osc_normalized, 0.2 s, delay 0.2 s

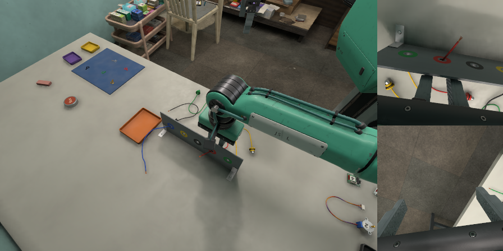R 548 -96 225, 0 0 -100, 0 100 0, 110. L 659 336 76, 1 0 -100, 84 -55 1, 22. Camera 728 624 589, 3 -56 -82, -100 -3 -1

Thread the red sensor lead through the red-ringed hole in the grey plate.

[0.000, 0.000, 0.000, 0.000, 0.000, 0.000, -1.00, 0.035, 0.056, 0.094, 0.000, 0.000, 0.000, 0.61]
